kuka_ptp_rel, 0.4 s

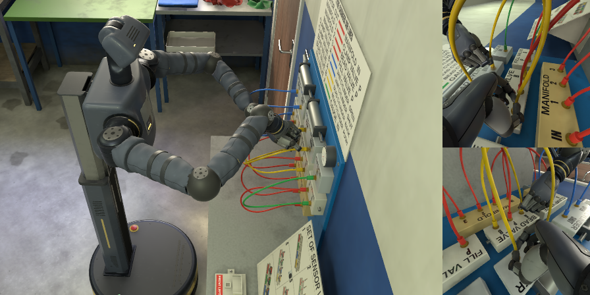R joints 97 36 -88 97 69 -61 -58, 651 -110 1163, 82 -27 -50, -5 85 -53, 0, tips 18 37 105, 19 53 107, 7 44 66, -10 41 59, -21 40 54. L joints 68 38 -89 94 -51 -11 80, 648 13 1046, 82 -30 -49, -1 85 -53, 0, tips 19 -37 105, 19 -54 106, 7 -44 69, -10 -40 61, -21 -39 55. Torso joints 757. Base. Camera 408 -1213 2197, -2 73 -68, 100 4 1

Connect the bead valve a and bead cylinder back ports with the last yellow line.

R: PTP_REL {A1 0.27, A2 0.15, A3 0.39, A4 0.37, A5 -0.11, A6 -0.34, A7 0.09}
R: GRIP(0.1)
R: SET_thumb({thumb_x -0.6, thumb_y -0.1, thumb_z 0.0})
R: SET_middle({middle_x 0.0, middle_y 0.0, middle_z 5.4})
R: SET_ring({ring_x 0.2, ring_y 0.7, ring_z 4.1})
R: SET_little({little_x -0.4, little_y 0.1, little_z 2.7})
L: PTP_REL {A1 0.52, A2 0.53, A3 -0.48, A4 0.79, A5 0.51, A6 -0.67, A7 -0.39}
L: SET_thumb({thumb_x 0.2, thumb_y -2.8, thumb_z -1.6})
L: SET_index({index_x -0.2, index_y 2.9, index_z -1.6})
L: SET_middle({middle_x 0.1, middle_y 0.0, middle_z -1.2})
L: SET_ring({ring_x 0.1, ring_y -1.5, ring_z -1.2})
